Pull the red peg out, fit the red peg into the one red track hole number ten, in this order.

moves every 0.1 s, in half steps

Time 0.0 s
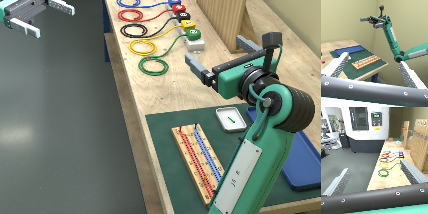C541 R533603411458507591590487542110e520674319 L447611448586507449449504414110e348662421

R497498499500500500489 L497498499500500500491
R498508496497502499500 L509502496
R498524492496504500483 L528508488501498502490
R501540488487506500500 L555518479502494508500
R505552488478510500489 L576528473502490517492
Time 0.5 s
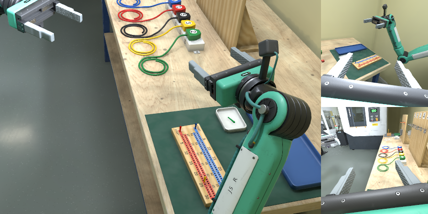C541 R534610410462514591591490540079e520676316 L456614445587511452451502413085e351662421

R507554487472514498500e508504467 L589536471504486525500
R504554487472516498489e508502471 L595540470505482529491
R503552487470516497500e512500470 L593542471506480530500
R504552489470516497489e513496473 L589544473505480533491
R504550489470516499500 L586544475505480533500
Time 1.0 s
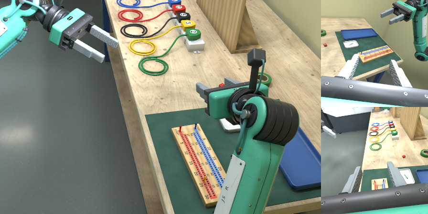C541 R536625407476539589596498527055e523676307 L481625438587537467466494406067e361656422

R503550487470516499489 L581544475505480533492e559466502
R503548487470516499500 L576544478505478533500
R501548488471516496489 L570542479505478533491
R502548490471516496500 L564542479505480533500
R502548490470514499489 L558542482505480533492
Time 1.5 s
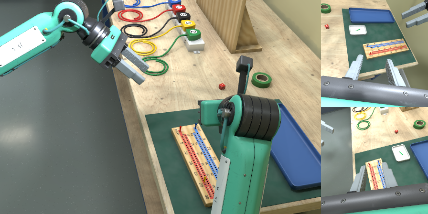C541 R537639404489562578599502513024e527674301 L501638432576563484486491401042e377646422

R501546488470514499500e510490502 L555542484505480533500
R503546487470516499489e507492505 L550540484507480532491
R501544488470516499500 L544540485506480530500
R501542488470516499489e516480501 L538540486504480531491
R500542491470516499500e526470494 L534540487505480533500
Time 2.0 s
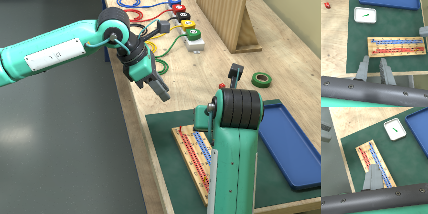C541 R538651402500581559600502497000e530670301 L515649429555584499507494400024e395635417

R500542491470516497500e532462493 L534542487507480532500
R499548489474512497500e525472492 L536554487506484526500
R500556491479510499500e520478481 L536566487504488518500
R499552494487506500500e513486478 L528566488
R498538496e503498483 L512550492501498502500
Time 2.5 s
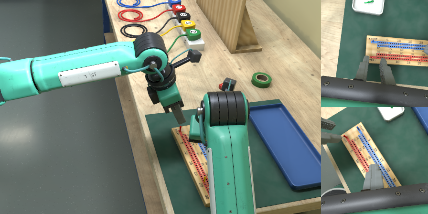C541 R539665400505591542599500488000e536663297 L524665426539592507519500402024e411629406

R495524498 L501530497
L497510499
L498500496500500500500
hold
R499498498 L497496499
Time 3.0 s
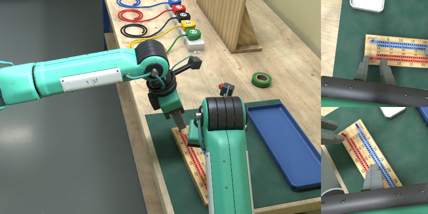C541 R539668400505590542599500488000e535664296 L524668426538592507519500402024e412630404

hold
L496496500
R495496498 L495494498
L493494499
hold
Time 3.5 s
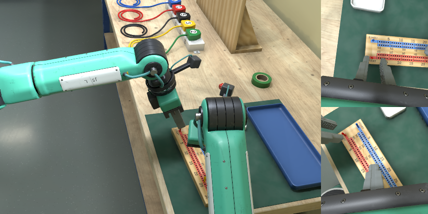C541 R539668399505590542599500488000e535664295 L524668426539592507519500402024e411630405

R497496499
hold
hold
R498502501 L498502501
R496510502 L499508507
R495518503 L501516506
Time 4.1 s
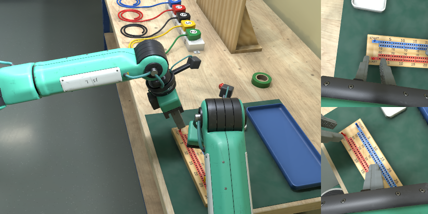C541 R539669400505590542599500488000e535664295 L524669427539592507519500402024e412630404

R496522500 L499522503
R496524500 L496524497
R497524499 L496520497
R497522499 L497516499
R497518499 L497510499
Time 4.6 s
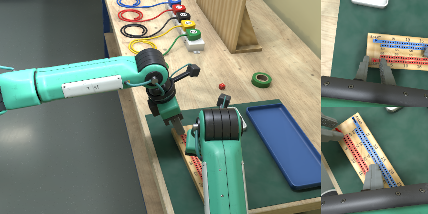C541 R538676400505591542599500488000e534666293 L524675428539592507519500402024e412632403

R497512499 L495506498
R497508499
R497504499
L497496499
L499496498500500500476
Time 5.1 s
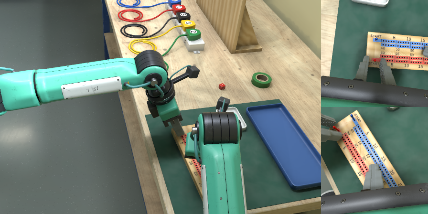C541 R538678400505590542599500488000e533667292 L524676427539592507519500402024e412633403

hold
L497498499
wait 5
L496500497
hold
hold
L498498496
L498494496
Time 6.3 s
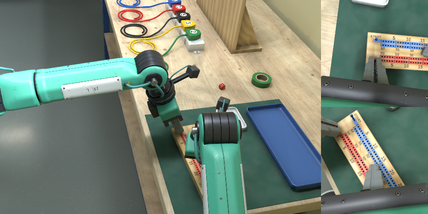C541 R538678400505590542599500488000e533667292 L524676427539592508519500402004e412633403

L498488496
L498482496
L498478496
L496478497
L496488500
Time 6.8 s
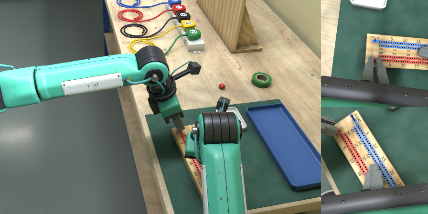C541 R538678400505590542599500488000e533667292 L524672427538592507519500402006e412631404

hold
hold
hold
L497500499
hold
L496504502
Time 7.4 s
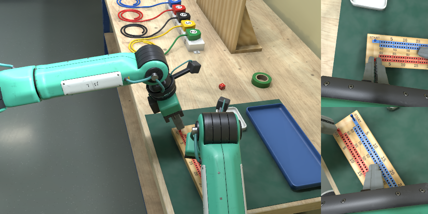C541 R538678400505590542599500488000e533667292 L524672427539592507519500402004e412631404

L496504502500500500511
hold
hold
hold
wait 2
L496502497
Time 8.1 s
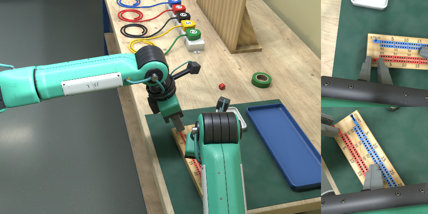C541 R538678400505590542599500488000e533667292 L524673427538592507519500402015e412631404

L496506497
L497508499
L497506499
hold
L497500499
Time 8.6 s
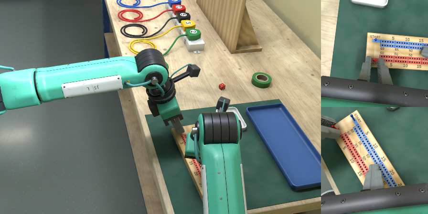C541 R538678400505590542599500488000e533667292 L524675427538592507519500402015e412632403

L496498500500500500485
hold
L497498499
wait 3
L497496499
L497492499
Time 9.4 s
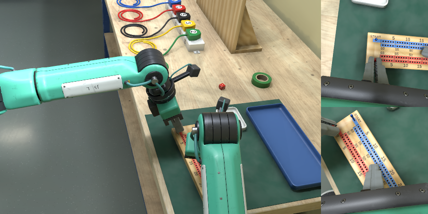C541 R538678400505590542599500488000e533667292 L524675427538592507519500402004e412632403

L497488499
L497486499
L497486499
L497486499
hold
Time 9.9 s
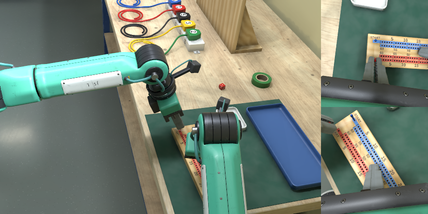C541 R538678400505590542599500488000e533667292 L524672427538592507519500402004e412631404

hold
hold
R499478498 L500490487
R502454495 L503486474
R519434484 L507486461e512506483
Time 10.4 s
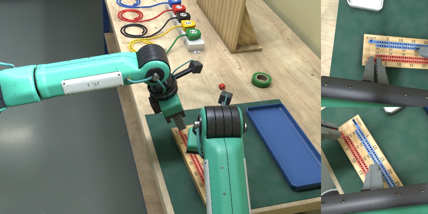C541 R539672399505590542599500488000e535665293 L525670424538592507519500402004e412631404

R535436471 L509490451e513508480
R551448459 L511496445
R562464453e516478465 L512502447
R562476453 L509506455
R555484459500502500500 L506508463e507500487
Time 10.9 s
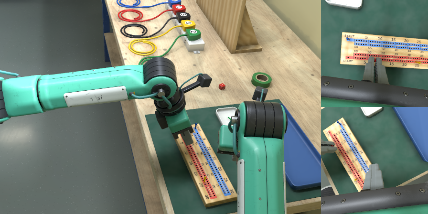C541 R554661389505590542599500488000e540658286 L529671411538592507519500402004e415633400

R544488467 L502510477499500498500e504496496
R529494477 L501510488e504494498
R513496487
hold
hold
L495498498
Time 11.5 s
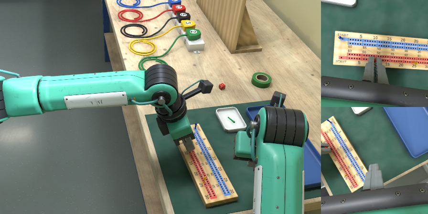C541 R560661385505590542599500487000e541656281 L529673409539592507519500402004e415632400

hold
hold
L497500499
L497502499
L497504499
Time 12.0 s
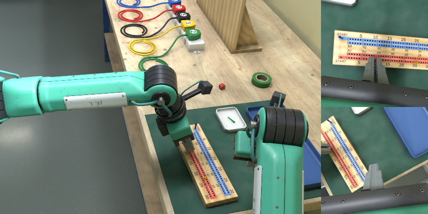C541 R560661385505590542599500487000e541656281 L529674409539592507519500402004e415633400

hold
L496502497
L496504497
hold
L496500500
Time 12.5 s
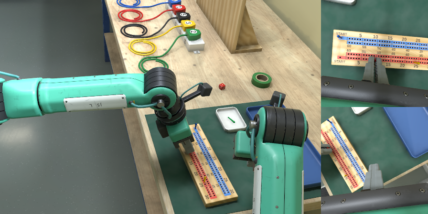C541 R560661385505590542599500487000e541656281 L529675409539592507519500402004e415633400

hold
hold
L497500499
L497504499
L497506499
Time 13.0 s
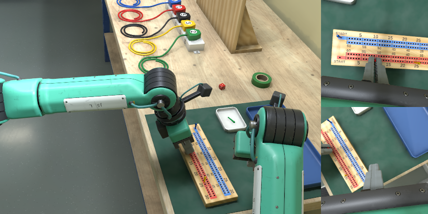C541 R560661385505590542599500487000e541656281 L529675409539592507519500402004e415633400

L497506499
L497506499
hold
L496502497
hold
L496498497
L496494497
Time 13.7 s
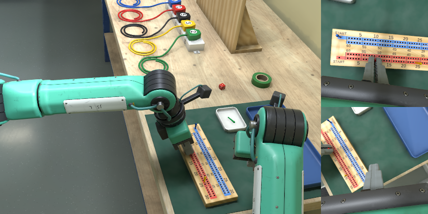C541 R560661385505590542599500487000e541656281 L529676409539592507519500402004e415634400

hold
hold
L497494499
hold
L497498499
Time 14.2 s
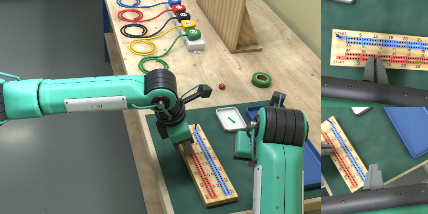C541 R560661385505590542599500487000e541656281 L529676409539592507519500402004e415634399

L496502500500500500514
hold
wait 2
L496494497
L496474497
L495452498
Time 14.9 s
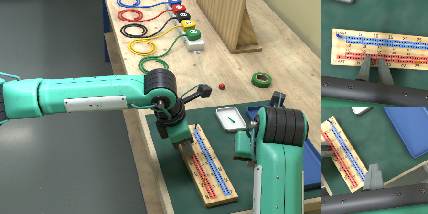C541 R560661385505590542599500487000e541656281 L529675409538592507519500402018e415633400

L488434499
L480428496
L470434495
L464446491
L465462493
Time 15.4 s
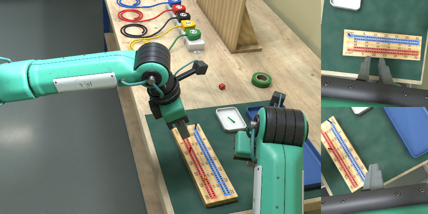C541 R560661385505590542599500487000e541656281 L524658408539592507519500402018e411627406

L473476496
L485488496500500500500
hold
hold
hold
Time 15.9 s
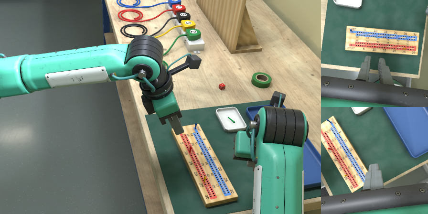C541 R560661385505590542599500487000e541656281 L520655407539592507519500402018e409627409

hold
hold
hold
hold
hold
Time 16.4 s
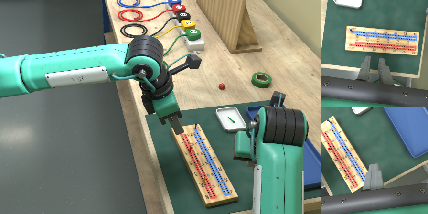C541 R560661385505590542599500487000e541656281 L520655407539592507519500402018e409627409

done
